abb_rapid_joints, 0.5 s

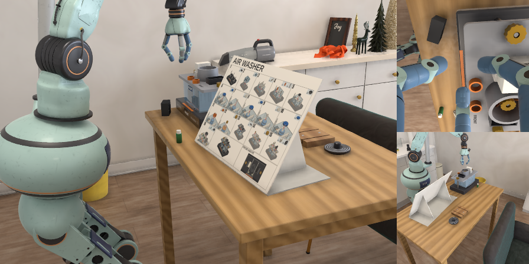R joints -37 19 97 -6 57 72, 386 291 218, 0 0 -100, 84 -53 0, 39, tips 0 -28 146, 24 14 146, -24 14 146. Torso joints 259. Base. Camera -34 -1283 496, 28 90 -34, 95 -31 -4
MoveAbsJ [-37.1,18.6,97.2,-6.2,57.3,72.4], vmax, fine, tool0;
g_MoveTo 39.3;
Set_thumb [0.0,-28.1,146.4];
Set_index [23.6,13.6,146.1];
Set_middle [-23.9,13.8,146.3];
Set_torso [259.4];
Set_base [0.0,0.0,0.0];

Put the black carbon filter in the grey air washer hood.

MoveAbsJ [-42.2,22.6,109.4,-8.6,41.5,48.5], vmax, fine, tool0;
g_MoveTo 39.4;
Set_thumb [0.0,-28.2,146.4];
Set_index [23.3,13.6,146.1];
Set_middle [-24.0,13.8,146.3];
Set_base [0.1,0.0,0.0];
